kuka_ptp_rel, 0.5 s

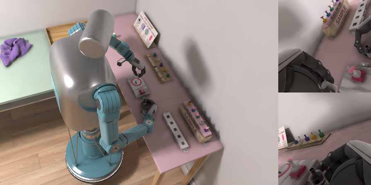R joints -3 13 -15 88 89 -43 -15, 370 -40 817, -13 92 -38, 99 14 0, 19, tips 16 28 124, 25 62 126, 6 62 125. L joints 37 49 -60 132 29 -66 37, 377 116 928, 5 -4 -100, -80 59 -6, 7, tips 15 -36 124, 24 -58 125, 7 -57 125. Torso joints 366. Base. Camera -157 -846 2213, 30 52 -80, 91 -40 9

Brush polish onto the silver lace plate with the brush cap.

R: PTP_REL {A1 -0.07, A2 0.05, A3 -0.04, A4 0.24, A5 -0.13, A6 0.07, A7 0.19}
R: GRIP(4.9)
L: PTP_REL {A1 -1.25, A2 -33.91, A3 -8.05, A4 -9.06, A5 -32.09, A6 -40.02, A7 28.77}
L: GRIP(0.0)
L: SET_thumb({thumb_x 1.0, thumb_y -3.5, thumb_z -1.5})
L: SET_index({index_x -0.2, index_y 1.0, index_z -0.2})
L: SET_middle({middle_x -0.9, middle_y 1.1, middle_z -0.3})
